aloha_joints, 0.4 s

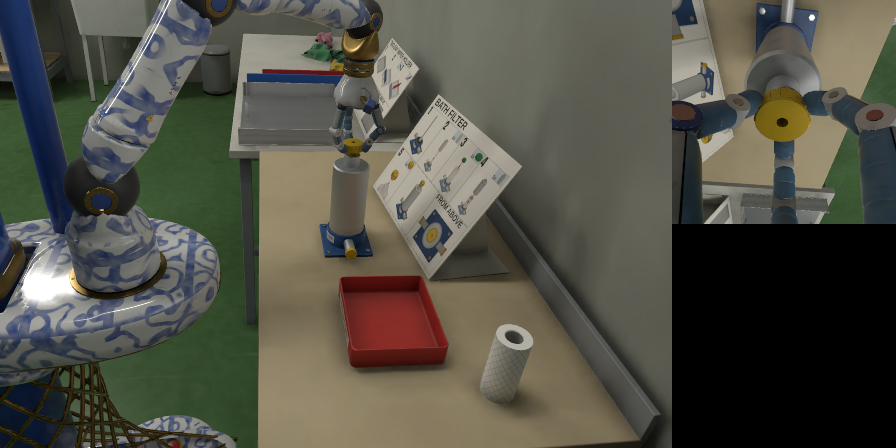R joints -8 26 23 83 -10 72 -121, 513 203 246, 0 0 -100, -89 45 0, 34, tips 0 -27 145, 21 13 146, -21 12 146. Torso joints 564. Base. Camera 271 -787 691, 18 82 -54, 98 -18 6
[-0.141, 0.461, 0.398, 1.449, -0.182, 1.263, -2.117, 0.24, 0.000, -0.027, 0.145, 0.021, 0.013, 0.146, -0.021, 0.012, 0.146, 0.564, 0.000, 0.000, 0.000]

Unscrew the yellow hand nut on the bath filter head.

[-0.033, 0.487, 0.560, 1.447, -0.265, 1.281, -2.859, 0.14, 0.000, 0.001, 0.130, -0.015, -0.010, 0.119, 0.017, -0.007, 0.118, 0.564, 0.000, 0.000, 0.000]
